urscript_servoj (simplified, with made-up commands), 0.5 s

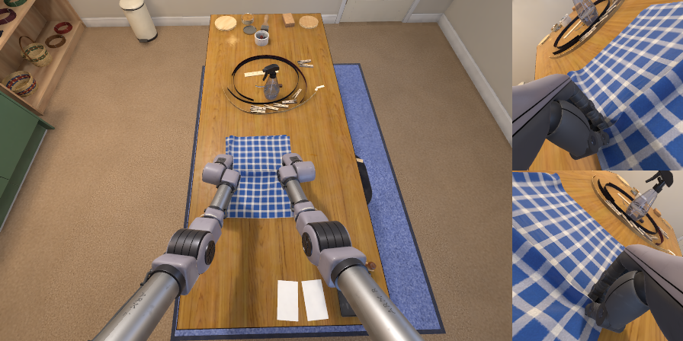R joints 37 -10 23 -8 -24 -2, 627 -138 15, -1 0 -100, 98 20 -1, 0, tips 15 31 123, 20 46 124, 5 47 124, -11 47 121, -28 48 109. L joints 33 -12 28 -16 -25 7, 621 124 18, 0 0 -100, -99 14 0, 0, tips 14 -33 124, 20 -47 124, 5 -48 126, -11 -47 122, -28 -48 109. Torso joints 720. Base. Head 0 66. Camera 220 0 910, 41 0 -91, 0 -100 0
right: servoj([0.6417, -0.1748, 0.4020, -0.1354, -0.4185, -0.0336])
right: rq_move(254)
right: set_thumb([0.015, 0.031, 0.123])
right: set_index([0.020, 0.046, 0.124])
right: set_middle([0.005, 0.047, 0.124])
right: set_ring([-0.011, 0.047, 0.121])
right: set_little([-0.028, 0.048, 0.109])
left: servoj([0.5791, -0.2064, 0.4872, -0.2838, -0.4373, 0.1302])
left: rq_move(255)
left: set_thumb([0.014, -0.033, 0.124])
left: set_index([0.020, -0.047, 0.124])
left: set_middle([0.005, -0.048, 0.126])
left: set_ring([-0.011, -0.047, 0.122])
left: set_little([-0.028, -0.048, 0.109])
set_torso([0.720])
set_base([0.000, 0.000, 0.0000])
set_head([0.0016, 1.1509])

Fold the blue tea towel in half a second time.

right: servoj([0.6051, -0.1723, 0.4925, -0.0821, -0.4712, -0.1112])
right: rq_move(255)
right: set_thumb([0.020, 0.070, 0.105])
right: set_index([0.018, 0.027, 0.114])
right: set_middle([0.005, 0.037, 0.119])
right: set_ring([-0.011, 0.047, 0.122])
right: set_little([-0.029, 0.048, 0.109])
left: servoj([0.5598, -0.2051, 0.5409, -0.2358, -0.4769, 0.0659])
left: set_thumb([0.019, -0.070, 0.106])
left: set_index([0.019, -0.027, 0.114])
left: set_middle([0.005, -0.036, 0.119])
left: set_ring([-0.011, -0.048, 0.122])
left: set_little([-0.028, -0.049, 0.109])
set_torso([0.719])
